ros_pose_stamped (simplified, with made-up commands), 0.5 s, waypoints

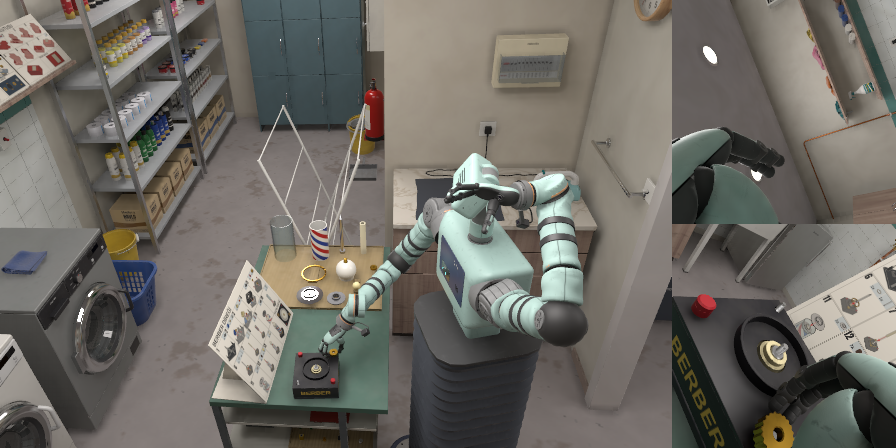R 420 -115 938, 0 -1 -100, 98 18 0, 31, tips 12 17 104, 20 60 105, 5 61 105. L 153 258 1711, 81 54 -21, -58 69 -44, 81, tips 13 10 103, 18 -89 104, 3 -90 105. Base. Camera 545 1124 2340, -11 -81 -57, -98 17 -6
right_pose: {position: {x: 0.4201, y: -0.1146, z: 0.9376}, orientation: {x: 0.642, y: 0.766, z: -0.006, w: 0.005}}
right_gripper: {position: 0.0311}
right_thumb: {thumb_x: 0.0122, thumb_y: 0.0171, thumb_z: 0.1044}
right_index: {index_x: 0.0204, index_y: 0.0605, index_z: 0.1048}
right_middle: {middle_x: 0.0050, middle_y: 0.0613, middle_z: 0.1051}
left_pose: {position: {x: 0.1532, y: 0.2583, z: 1.7110}, orientation: {x: -0.394, y: 0.671, z: 0.037, w: 0.627}}
left_gripper: {position: 0.0806}
left_thumb: {thumb_x: 0.0128, thumb_y: 0.0104, thumb_z: 0.1033}
left_index: {index_x: 0.0178, index_y: -0.0891, index_z: 0.1042}
left_middle: {middle_x: 0.0034, middle_y: -0.0896, middle_z: 0.1052}
base: {forward: 0.0000, left: 0.0000, turn_left: 0.000}

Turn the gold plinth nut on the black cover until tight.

right_pose: {position: {x: 0.4206, y: -0.1164, z: 0.9375}, orientation: {x: 0.195, y: 0.981, z: -0.002, w: 0.000}}
right_gripper: {position: 0.0312}
right_thumb: {thumb_x: 0.0122, thumb_y: 0.0174, thumb_z: 0.1038}
right_index: {index_x: 0.0204, index_y: 0.0606, index_z: 0.1048}
right_middle: {middle_x: 0.0050, middle_y: 0.0614, middle_z: 0.1050}
left_pose: {position: {x: 0.1544, y: 0.2565, z: 1.7111}, orientation: {x: -0.394, y: 0.671, z: 0.038, w: 0.628}}
left_thumb: {thumb_x: 0.0127, thumb_y: 0.0103, thumb_z: 0.1033}
left_index: {index_x: 0.0178, index_y: -0.0890, index_z: 0.1043}
base: {forward: 0.0001, left: 0.0001, turn_left: 0.000}
